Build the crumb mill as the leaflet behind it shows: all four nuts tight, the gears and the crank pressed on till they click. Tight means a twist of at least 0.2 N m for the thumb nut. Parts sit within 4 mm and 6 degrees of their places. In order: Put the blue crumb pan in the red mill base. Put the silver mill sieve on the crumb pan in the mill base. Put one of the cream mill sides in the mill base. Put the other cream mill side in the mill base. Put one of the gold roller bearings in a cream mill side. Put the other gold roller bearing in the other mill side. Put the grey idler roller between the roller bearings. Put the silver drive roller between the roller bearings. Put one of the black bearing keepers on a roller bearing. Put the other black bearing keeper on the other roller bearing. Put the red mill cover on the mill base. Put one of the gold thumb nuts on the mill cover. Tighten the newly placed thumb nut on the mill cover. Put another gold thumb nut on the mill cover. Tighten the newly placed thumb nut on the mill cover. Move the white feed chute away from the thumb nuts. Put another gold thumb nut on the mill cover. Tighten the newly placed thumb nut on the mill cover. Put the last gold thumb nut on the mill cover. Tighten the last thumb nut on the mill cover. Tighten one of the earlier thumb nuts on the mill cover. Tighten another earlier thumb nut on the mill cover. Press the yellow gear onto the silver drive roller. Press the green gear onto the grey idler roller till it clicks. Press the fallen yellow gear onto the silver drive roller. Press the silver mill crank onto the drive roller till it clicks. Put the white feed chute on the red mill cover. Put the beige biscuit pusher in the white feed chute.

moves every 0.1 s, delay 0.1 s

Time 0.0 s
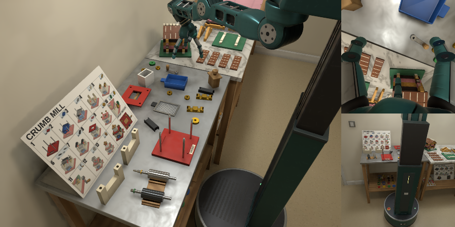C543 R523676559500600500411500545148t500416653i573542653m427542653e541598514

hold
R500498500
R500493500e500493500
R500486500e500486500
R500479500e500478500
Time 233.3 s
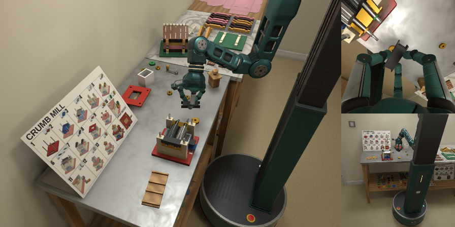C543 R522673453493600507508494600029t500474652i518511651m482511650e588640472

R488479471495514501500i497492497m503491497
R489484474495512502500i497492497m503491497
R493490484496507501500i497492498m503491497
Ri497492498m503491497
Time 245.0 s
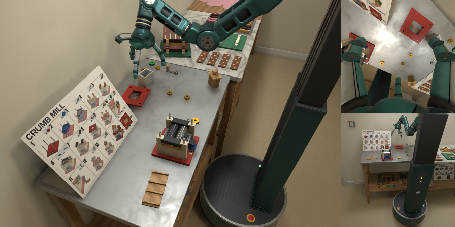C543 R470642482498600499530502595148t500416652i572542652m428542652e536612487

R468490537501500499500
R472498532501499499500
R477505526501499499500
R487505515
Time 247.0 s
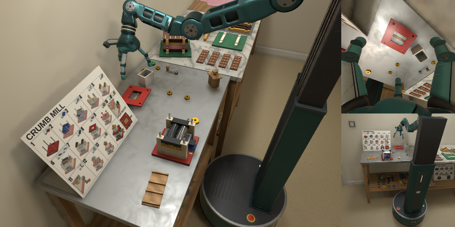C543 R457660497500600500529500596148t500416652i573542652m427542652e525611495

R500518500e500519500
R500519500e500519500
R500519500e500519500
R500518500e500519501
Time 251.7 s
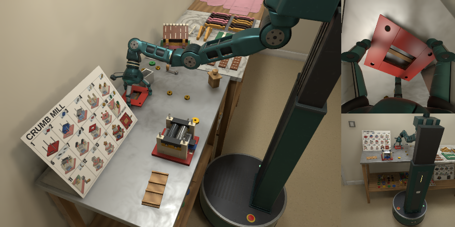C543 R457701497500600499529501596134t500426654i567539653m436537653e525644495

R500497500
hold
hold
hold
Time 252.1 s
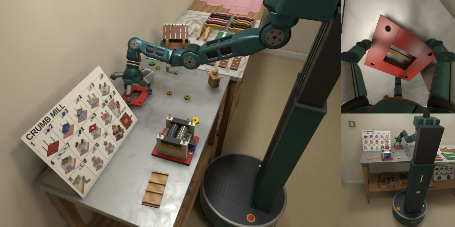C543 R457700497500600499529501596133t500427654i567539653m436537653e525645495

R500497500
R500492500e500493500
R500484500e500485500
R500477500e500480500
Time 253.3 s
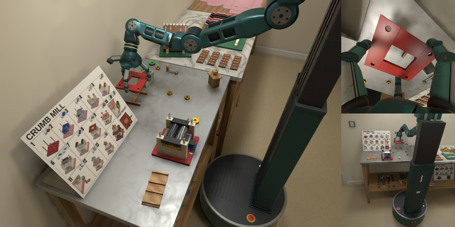C543 R457676497500600499529501596133t500427654i567539653m436537653e525623495

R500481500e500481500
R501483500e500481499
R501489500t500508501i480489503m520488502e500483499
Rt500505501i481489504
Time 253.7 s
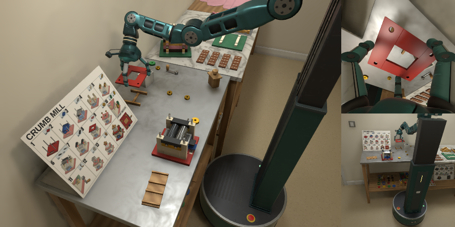C543 R457670497500600499529501596127t500436655i567539653m436537653e525615495

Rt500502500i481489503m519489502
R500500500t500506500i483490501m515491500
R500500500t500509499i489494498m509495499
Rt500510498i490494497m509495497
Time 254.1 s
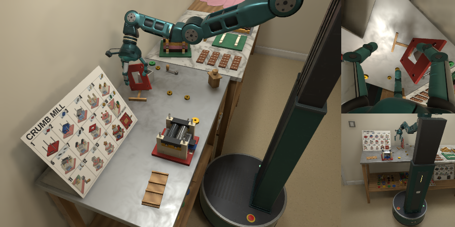C543 R457670497500600499529501596089t500442655i545526656m458524654e525615495

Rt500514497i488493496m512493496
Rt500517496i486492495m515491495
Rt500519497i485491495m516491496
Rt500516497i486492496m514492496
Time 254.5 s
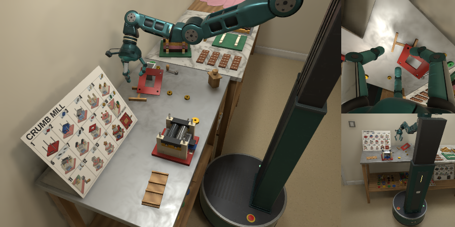C543 R457670497500600499529501596051t500462651i529517650m474515649e525615495

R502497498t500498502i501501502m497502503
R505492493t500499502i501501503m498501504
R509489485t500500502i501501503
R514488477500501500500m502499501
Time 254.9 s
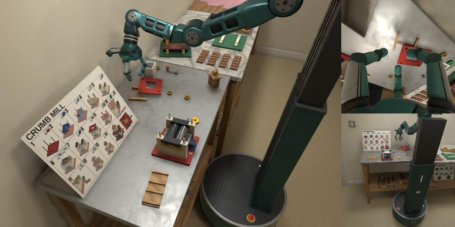C543 R460666493500600500529501596045t500467652i526515652m476514652e527619493

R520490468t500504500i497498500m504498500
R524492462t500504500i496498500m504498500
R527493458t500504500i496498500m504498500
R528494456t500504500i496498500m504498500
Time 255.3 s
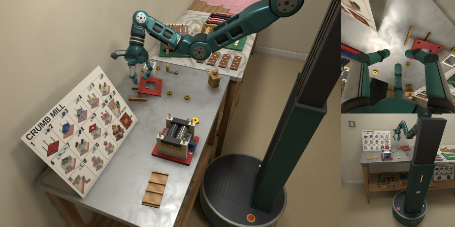C543 R471663476499600500530500596035t500472652i522513652m480512652e535631485

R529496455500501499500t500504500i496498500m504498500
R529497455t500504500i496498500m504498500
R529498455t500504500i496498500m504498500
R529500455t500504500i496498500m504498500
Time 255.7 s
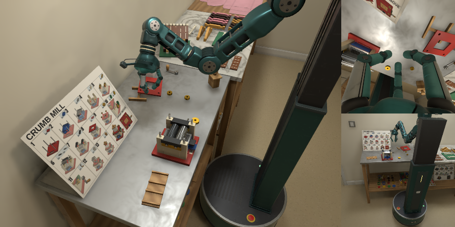C543 R482662459500600500531500595026t500476652i518511652m484509652e543640474

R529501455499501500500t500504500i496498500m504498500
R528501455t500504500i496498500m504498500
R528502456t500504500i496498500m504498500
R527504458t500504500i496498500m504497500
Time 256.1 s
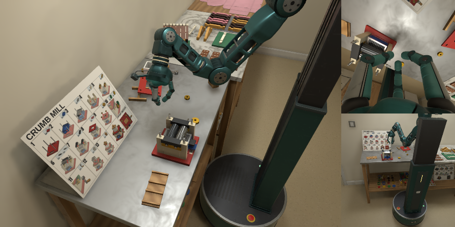C543 R495662439500600500531500595016t500481652i514508652m488507653e552646465

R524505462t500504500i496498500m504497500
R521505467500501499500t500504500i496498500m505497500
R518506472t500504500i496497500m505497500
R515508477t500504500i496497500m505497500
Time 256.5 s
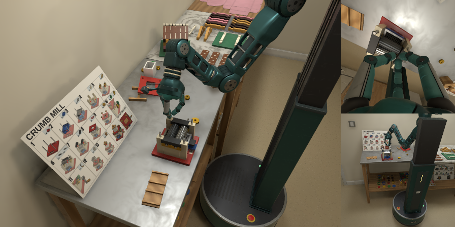C543 R505665424500600500532500595005t500486652i509505653m493504653e558649459

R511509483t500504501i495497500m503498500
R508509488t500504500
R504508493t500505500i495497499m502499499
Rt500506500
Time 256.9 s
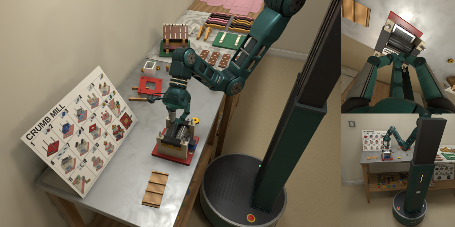C543 R508669419500600500532500595000t500490653i507504654m494504654e562650457

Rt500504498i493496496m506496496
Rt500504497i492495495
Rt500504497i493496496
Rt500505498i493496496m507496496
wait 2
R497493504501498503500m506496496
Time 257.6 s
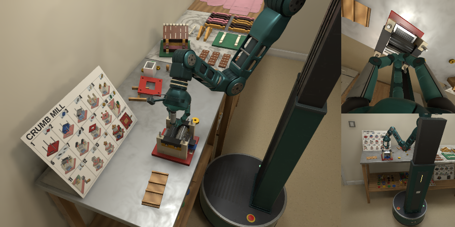C543 R508669419500600500532500595000t500492653i507504654m494504654e562651457

R492488509503495505500
R487491514506492507500t500504498
R484496519508490509500
R482500522509489510500i494496496
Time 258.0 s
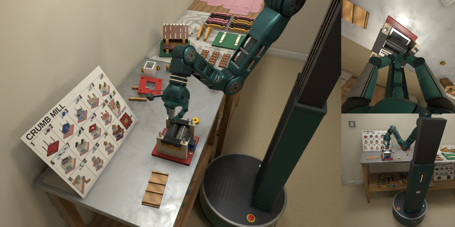C543 R504665423491599505524497597000t500492653i507504654m494504653e560649458

R481502523509488510500i494497496m505497496
R481503523510487509500t500493500i505503499m495503499
R481503523510487508500t500479501i523513501m476514501
R480503522510487508500t500462500i531518500m469518500
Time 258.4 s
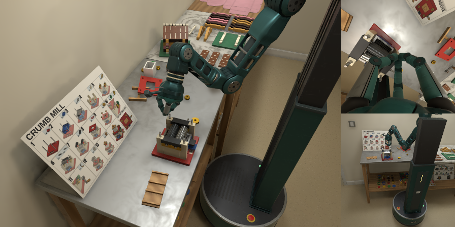C543 R495666434475596516507485599005t500488653i509505653m491505652e559650460

R481503522510487508500t500470500i530518500m469518500
R481504522509487508500t500480499
R481504522509486507500t500492499
R482503522510486507500i504502499m497502499
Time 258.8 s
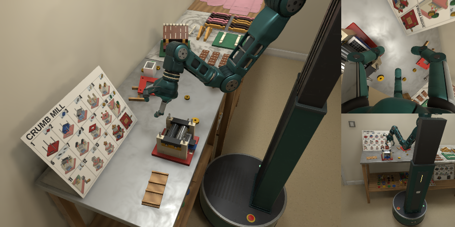C543 R486668443460589522490472595078t500453653i541524653m459524653e559650463

R483503521510486507500
R483504520510485506500
R483504519510485505500
R484504519509485505500
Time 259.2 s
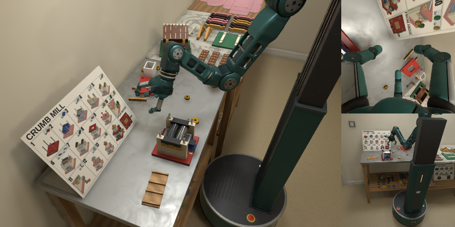C543 R478669453447581525473456586083t500451652i543525652m457525652e558650465

R485504519509485505500i499500500
R485505519509484504500
R486505518509484504500
R487504517508484504500
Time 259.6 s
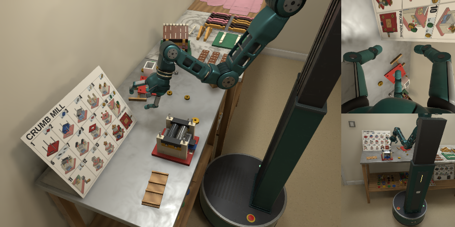C543 R471671461436574521457443570082t500451652i543525652m457525652e558650469

R488505516508484503500
R489505517509484503500
R490505516508484503500
R491505515508484502500
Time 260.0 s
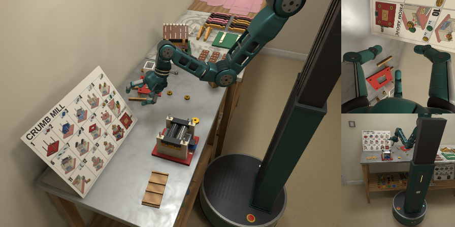C543 R466673468428568513446433551082t500451652i543525652m457525652e557650472

R491506515508484502500
R492506515507484502500
R494506514507483502500
R495506514507483502500
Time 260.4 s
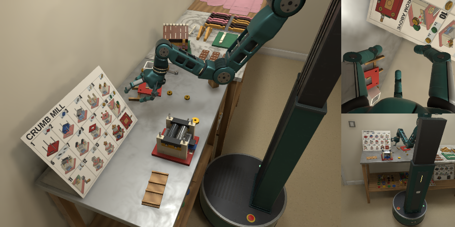C543 R462675474424565502438427529082t500451652i543525652m457525652e556649476

R495505514507483501500
R496505513507483501500
R497506513507484501500
R499506513507484501500
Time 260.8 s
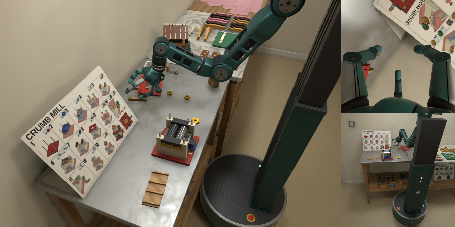C543 R460678479424564489435424504082t500451652i543525652m457525652e554648479

R499505512507483501500
R500505513506483501500
R501504513506483501500
R501504512506483501500
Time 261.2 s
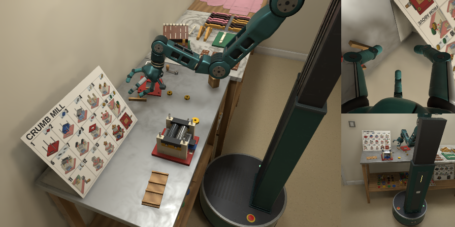C543 R459680485427564476439423481082t500451652i543525652m457525652e553647483

R501504512507483501500
R502504512507483501500
R503503513506483501500
R503502513506483502500
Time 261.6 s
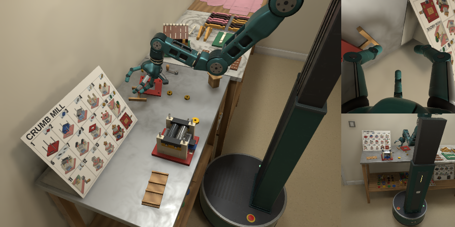C543 R460682490435566462450426456082t500451652i543525652m457525652e551645487

R504503513507483501500
R504503512507483501500
R503501513507484501500
R503501513507484501500
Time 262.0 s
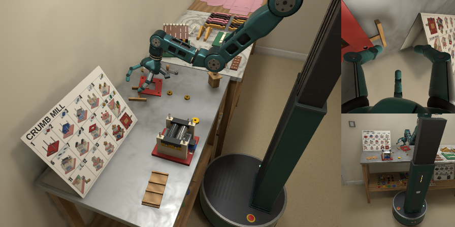C543 R462683495443569454463429439082t500451652i543525652m457525652e549643490

R503501512507485501500
R502501508504490501500
hold
hold
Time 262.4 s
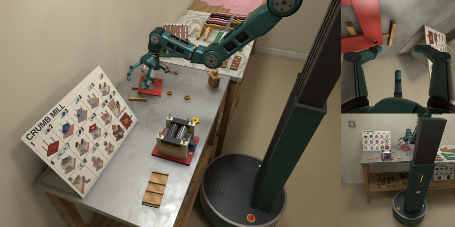C543 R463684499451571450477434429082t500451652i543525652m457525652e548642492

hold
R501500505504493501500
R502501511507486502500
R502501514508484502500
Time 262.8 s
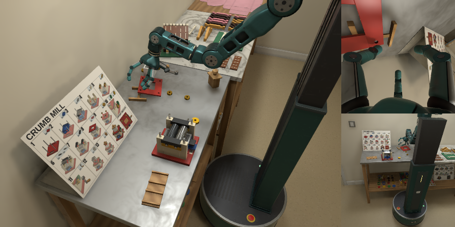C543 R464684501454573449483437425082t500451652i543525652m457525652e548641493

R502500514508484501500
R501499514508484501500
R501500514509484502500
R500500514509484502500
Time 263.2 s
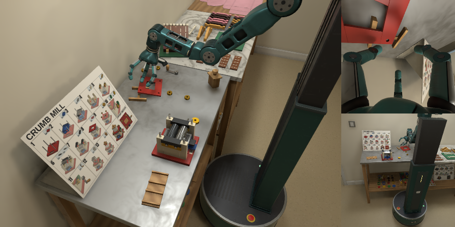C543 R465684507465578448504446416082t500451652i543525652m457525652e545638496

R499500514509485502500
R497499514509485502500
R497500513510485502500
R496500512510486503500
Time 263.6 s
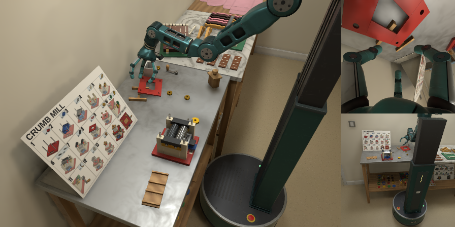C543 R464684513475584452526458413082t500451652i543525652m457525652e543635498

R494500512510486503500
R494502511509488502500
R494503508507490502500
R494504506506491502500
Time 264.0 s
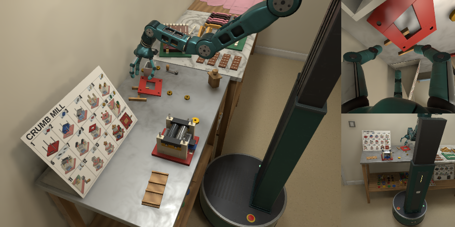C543 R462685518481589460544471415082t500451652i543525652m457525652e541633499

R495506505505493502500
R497509503504496502500
R498510502503497501500
R499507500
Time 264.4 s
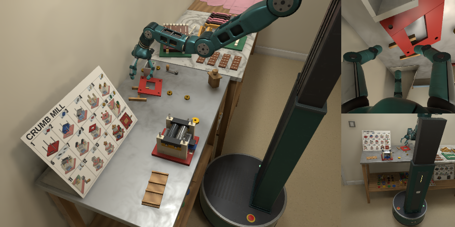C543 R460688520482592464553478418082t500451652i543525652m457525652e540632499

hold
hold
hold
hold
R500508501
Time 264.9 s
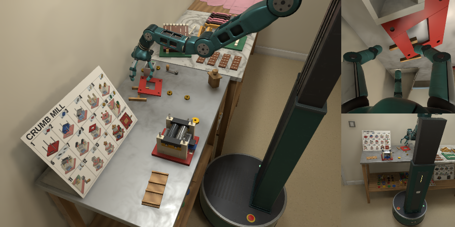C543 R460689520482592465554479418082t500451652i543525652m457525652e540632499

R500516501
R499517501
R499515501
R500513500
